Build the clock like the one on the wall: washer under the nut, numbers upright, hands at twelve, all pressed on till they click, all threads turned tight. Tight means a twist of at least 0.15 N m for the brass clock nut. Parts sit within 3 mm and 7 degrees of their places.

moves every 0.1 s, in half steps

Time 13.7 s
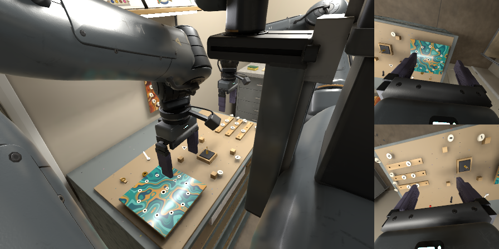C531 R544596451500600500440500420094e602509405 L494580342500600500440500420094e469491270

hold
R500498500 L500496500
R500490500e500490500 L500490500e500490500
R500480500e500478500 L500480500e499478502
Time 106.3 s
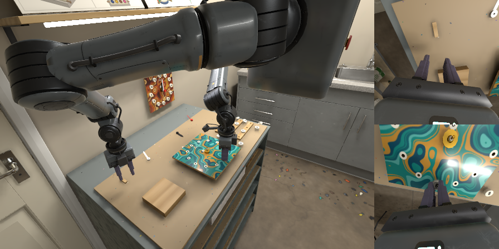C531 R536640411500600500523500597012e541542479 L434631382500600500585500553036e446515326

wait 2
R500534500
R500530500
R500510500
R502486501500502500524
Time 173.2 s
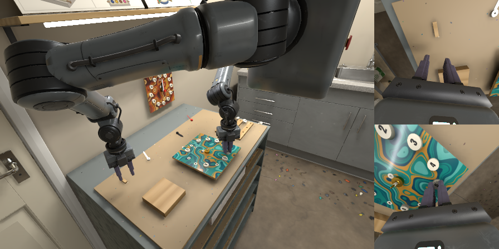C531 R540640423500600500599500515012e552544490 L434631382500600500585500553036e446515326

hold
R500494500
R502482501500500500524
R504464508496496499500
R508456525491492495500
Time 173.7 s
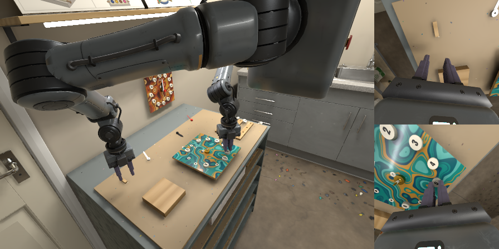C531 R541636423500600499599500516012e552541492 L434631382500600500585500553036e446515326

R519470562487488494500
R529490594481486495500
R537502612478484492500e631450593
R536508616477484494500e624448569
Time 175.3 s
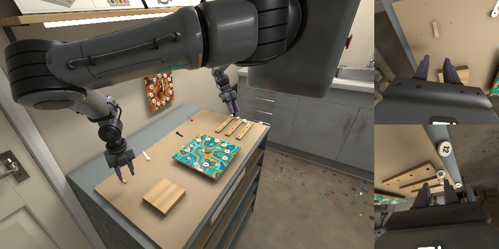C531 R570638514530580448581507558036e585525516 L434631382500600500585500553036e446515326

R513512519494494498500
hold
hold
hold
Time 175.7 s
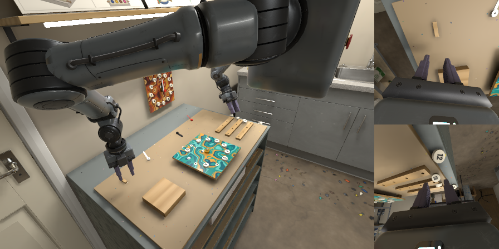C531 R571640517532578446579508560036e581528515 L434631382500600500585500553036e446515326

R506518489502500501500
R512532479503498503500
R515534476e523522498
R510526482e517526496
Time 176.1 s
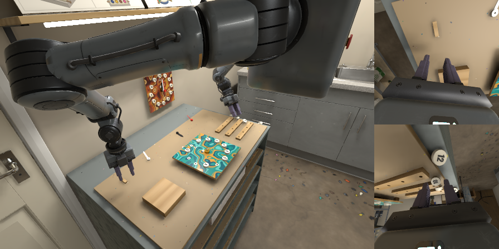C531 R573645513532579448579508561036e584531514 L434631382500600500585500553036e446515326

R505516491e509516495
hold
R500500500
R500500500500500500464
hold
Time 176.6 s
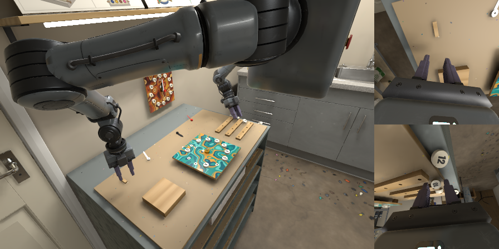C531 R574647512532579448579508561036e585533514 L434631382500600500585500553036e446515326

R500500500
hold
hold
hold
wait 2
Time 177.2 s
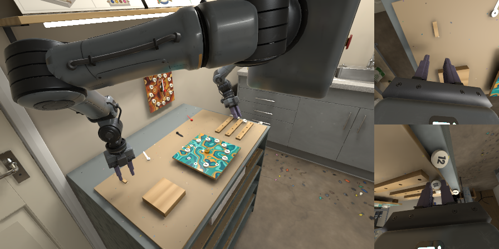C531 R574647512532579448579508561023e585533514 L434631382500600500585500553036e446515326

R498476506503502500500
R494450508504504498500
R482432500507508498500
R467432480510514498500
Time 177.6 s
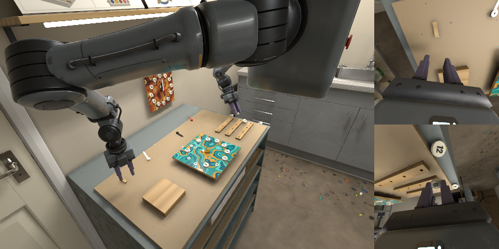C531 R572638513531581450581506559023e591526517 L434631382500600500585500553036e446515326

R448456449514522499500
R433484421516528500500
R427500403516530500500
R424502403516530500500
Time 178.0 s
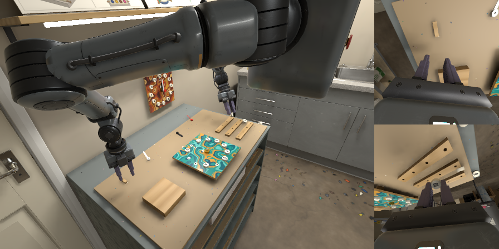C531 R559632498522586455590499543023e597523519 L434631382500600500585500553036e446515326

R423502405517530498500e481512495
R424502403517530498500e470514493
R426502405517530501500e462522489
R427502406518530500500e449526483
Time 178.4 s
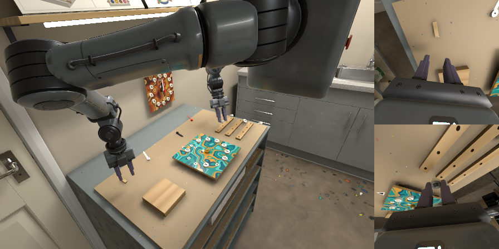C531 R542633476514592463598494521023e591527517 L434631382500600500585500553036e446515326

R426502407517530498500e438530477
R426502405517530498500e428530471
R427502406518530500500e419528463
R427500406518530500500e412528453
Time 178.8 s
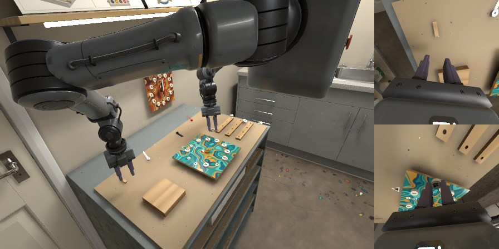C531 R526633456507596473600492497023e575533511 L434631382500600500585500553036e446515326

R427500406517530498500e407524443
R427502406517530498500
R426502407518530500500
R429500407518528500500
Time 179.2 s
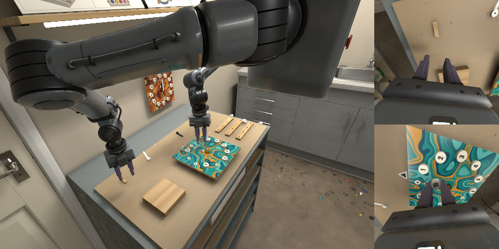C531 R509633435503599485596493474023e554539496 L434631382500600500585500553036e446515326

R430500408518528500500
R434502414516528500500e412490393
R452514439514526502500e437486414
R470524467512522505500e467504439
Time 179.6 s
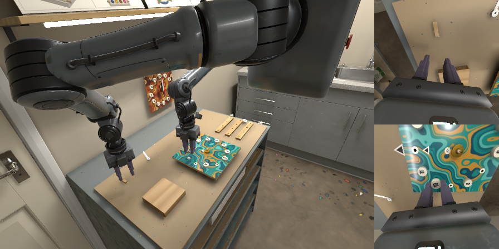C531 R496635417501600497589498454023e536539474 L434631382500600500585500553036e446515326

R490524487506514502500
R498516496
R500508503
hold
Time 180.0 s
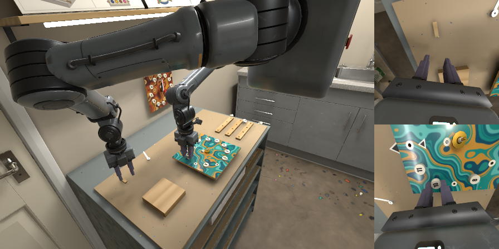C531 R494638416500600500586500449023e535541470 L434631382500600500585500553036e446515326

hold
hold
R501502498
R501506498497500500500
R498508499497510500500
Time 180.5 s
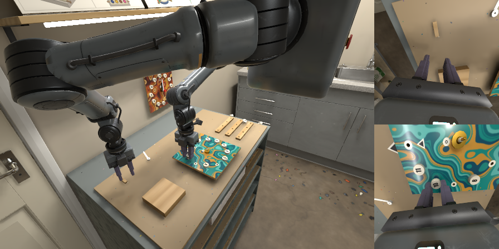C531 R495639416500600498585499448023e535541470 L434631382500600500585500553036e446515326

R499510502500520500500
R500510500500524500500
R500510500500522500500
R499508502500514500500
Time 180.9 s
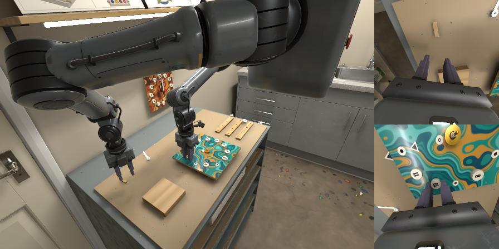C531 R494641416500600499576499435023e537544469 L434631382500600500585500553036e446515326

hold
hold
R500504500500500500510
R500504500500500500508
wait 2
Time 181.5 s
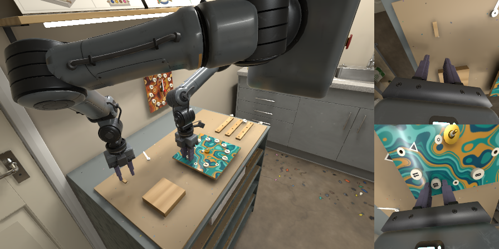C531 R494641416500600499575499434031e537544469 L434631382500600500585500553036e446515326

hold
R500500500
R502498501
R503488505502500501500
R506480508503500500500
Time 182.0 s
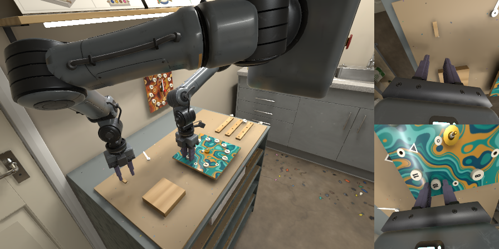C531 R495641416500600499575500434031e537544470 L434631382500600500585500553036e446515326

R505486507
R502498501
hold
hold
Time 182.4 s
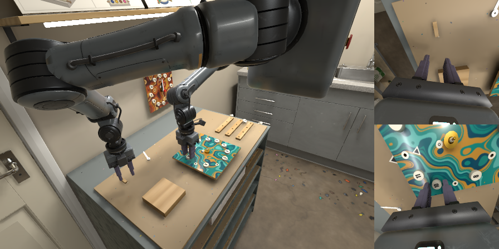C531 R495639417500600500575500434031e537543471 L434631382500600500585500553036e446515326

hold
R500500500500500500481
hold
hold
hold
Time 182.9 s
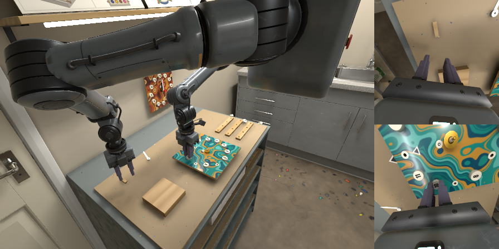C531 R495639417500600500575500434012e537543471 L434631382500600500585500553036e446515326

hold
hold
R500506500
R500516500
R501522498
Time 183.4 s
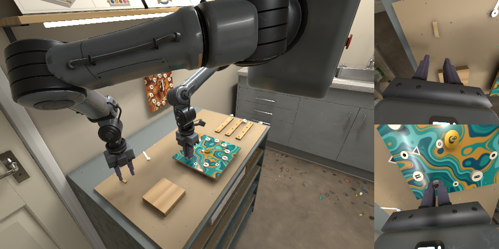C531 R495640417500600500575500434012e537543470 L434631382500600500585500553036e446515326

R501528498
R501534498
hold
hold
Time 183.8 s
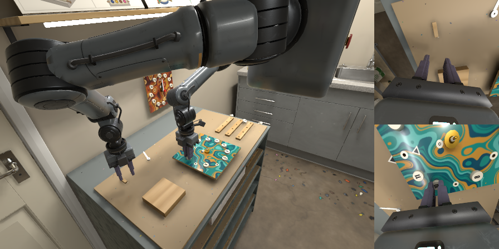C531 R495640417501600500575500434012e537544470 L434631382500600500585500553036e446515326

hold
hold
R501510498
R503486500500502503500
R503460503502506504500e495472519
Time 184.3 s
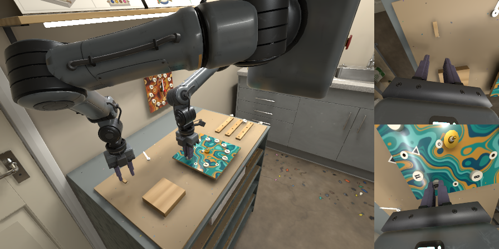C531 R495639417500600500575500434012e537544470 L434631382500600500585500553036e446515326

R509444510503510505524e487446528
R538454532502518510500e504442555
R570470556504528514500e534464581
R589486571504532517500e559490588
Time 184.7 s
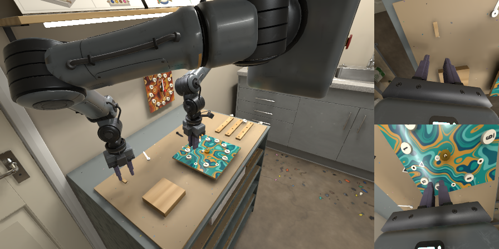C531 R504630424493600504564507424022e539534482 L434631382500600500585500553036e446515326

R593496570503530515500e572502586
R595500574503530515500e580504579
R595500574504530517500e586504574
R596500572503530518500e597504568
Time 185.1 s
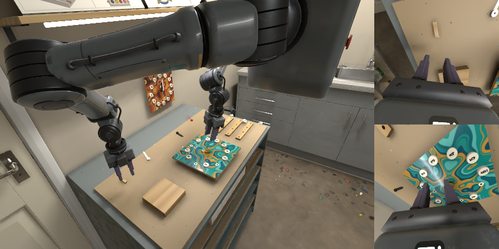C531 R524629440481598509543517411036e556534500 L434631382500600500585500553036e446515326

R595500574503530518500e620510566
R596500575503530515500e637502564
R592500571503530515500e646486556
R570502556503524513500e636482540
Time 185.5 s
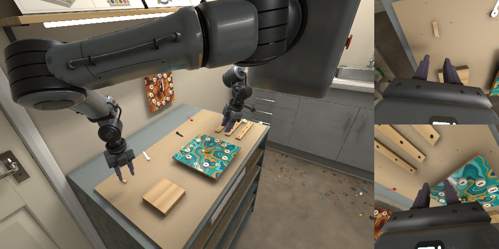C531 R545628456472594517519523405036e585534514 L434631382500600500585500553036e446515326

R551502539502516510500e620480524
R540500530502512507500e601476516
R540498530502512507500e578466513
R538498529501512508500e562466507
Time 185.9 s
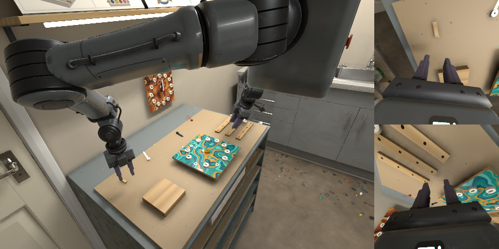C531 R556629463469592522507525403036e608528518 L434631382500600500585500553036e446515326

R536498532501512508500e558476502
R536498532501512508500e562490494
R536498535502514510500e570502488
R540500536502514510500e571504484
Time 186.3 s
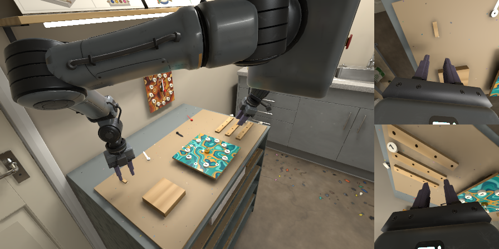C531 R565628470466590526496526403036e622525517 L434631382500600500585500553036e446515326

R555500546503518513500e589498475
R575498563503526515500e613484461
R591500575504530517500e614466457
R590504580505530519500e586460462
